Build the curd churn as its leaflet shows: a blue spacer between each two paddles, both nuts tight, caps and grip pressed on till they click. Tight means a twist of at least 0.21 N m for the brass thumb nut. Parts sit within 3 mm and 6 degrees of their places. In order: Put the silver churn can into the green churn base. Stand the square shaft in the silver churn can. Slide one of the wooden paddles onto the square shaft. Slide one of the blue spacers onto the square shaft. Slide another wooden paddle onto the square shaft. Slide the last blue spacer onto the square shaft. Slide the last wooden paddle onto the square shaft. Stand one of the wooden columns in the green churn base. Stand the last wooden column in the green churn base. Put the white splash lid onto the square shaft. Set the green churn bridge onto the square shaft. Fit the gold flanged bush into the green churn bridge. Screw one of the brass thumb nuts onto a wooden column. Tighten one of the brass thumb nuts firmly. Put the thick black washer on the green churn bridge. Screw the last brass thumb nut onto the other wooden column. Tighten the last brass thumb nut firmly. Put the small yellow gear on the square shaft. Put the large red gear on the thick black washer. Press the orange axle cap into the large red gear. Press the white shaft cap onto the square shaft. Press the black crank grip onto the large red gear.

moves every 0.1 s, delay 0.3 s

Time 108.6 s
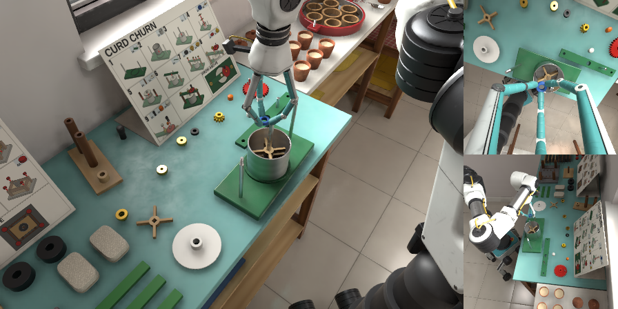C550 R521635390500600500573499568018t500486699i514508699m487508699e588559447

R505500503
R506500503
R506500504
R506500504
R505500504
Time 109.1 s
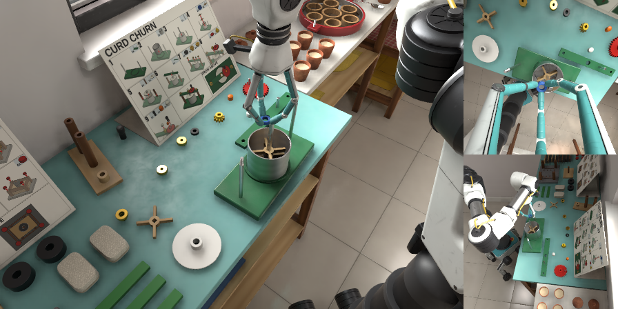C550 R521635391501600500573499568018t500486699i514508699m487508699e590559446

R505500504
R505500504
R505500503
R506500503
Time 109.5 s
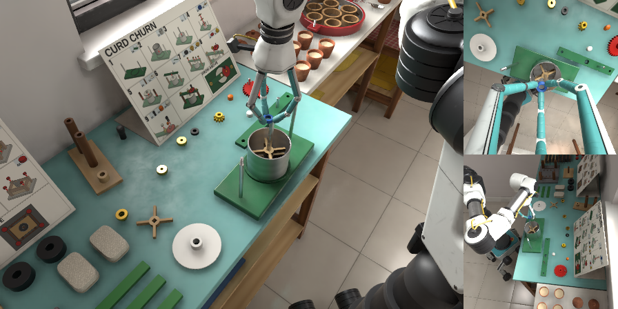C550 R523635393501600500573499568018t500486699i514508699m487508699e594558446

R506500504
R505501503e512501497
R504503502e510503498
R503504501
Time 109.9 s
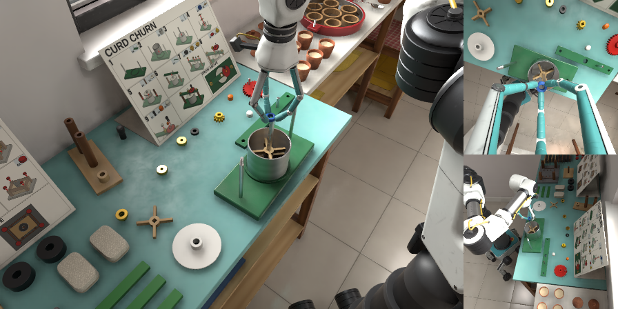C550 R525636394501600500573499568018t500486699i514508699m487508699e597557445

R502505500
R501506500
R500506499
R500506499
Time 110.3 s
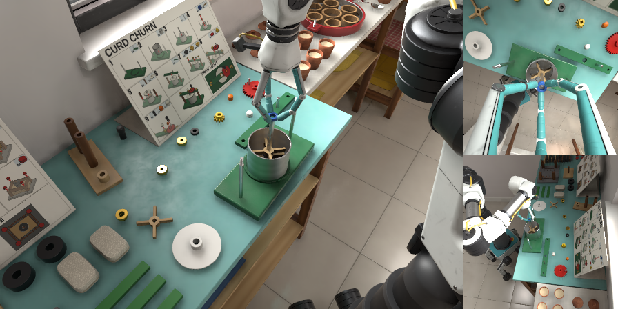C550 R526637395501600500573499568018t500486699i514508699m487508699e599558444

R500506499
hold
hold
hold
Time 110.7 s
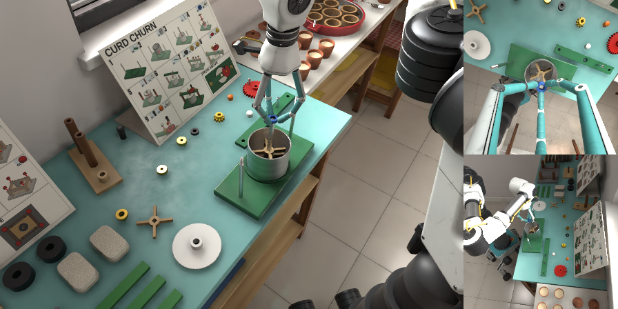C550 R526639395501600500573499568018t500486699i514508699m487508699e599558444

Rt501508498m512493496
hold
hold
Rt501509497i484492493m512495496
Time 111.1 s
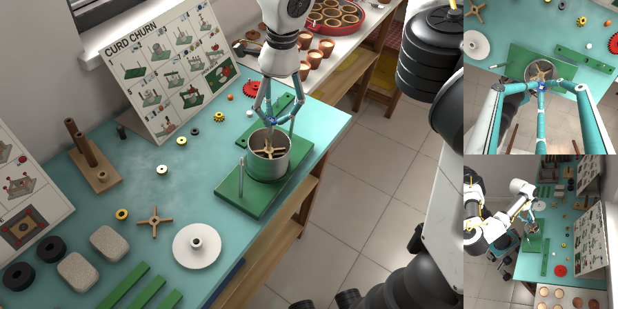C550 R526640395501600500573499568018t500486699i514508699m487508699e599558444

hold
R500500498
R499500498
hold
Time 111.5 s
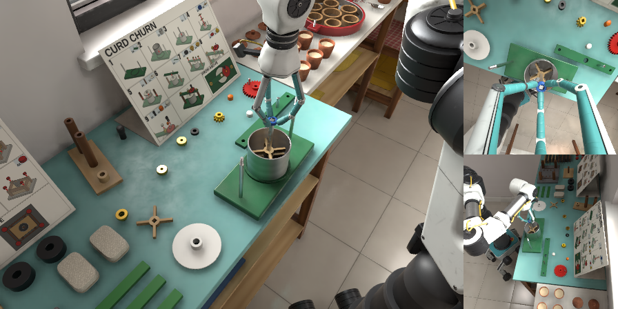C550 R526640396501600500573499568018t500486699i514508699m487507699e599558444

hold
hold
R501510499
R501522499t501508498i485491495
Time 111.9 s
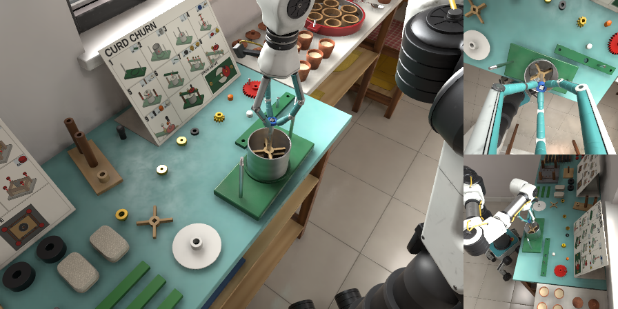C550 R526640395501600500573499568018t500486699i514509699m487507699e598558445

R501534499
R500540499e491502502
R500543499e489504503
R500543499e487505503
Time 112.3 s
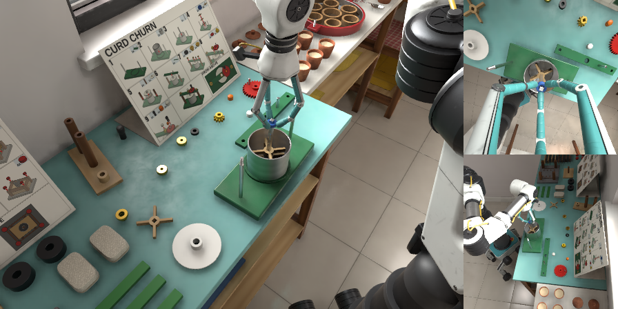C550 R526644395501600500573499568018t500486699i514508699m487507699e597558445

R501538499
R501530498
R501519499
hold
